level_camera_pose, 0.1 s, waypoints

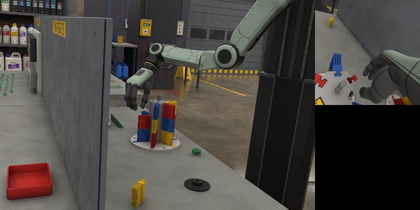R -59 341 1426, 0 100 -2, -70 -2 -71, 32, tips 19 30 148, 31 82 150, 9 82 150, -13 49 77. Base. Camera 510, 2 23 97, 100 -7 0
R485585606500600498430498429032t500500500i500500500m500500500r500500500 B500500500

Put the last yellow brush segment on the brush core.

R480585588499600497419498441032r500500503 B500500499
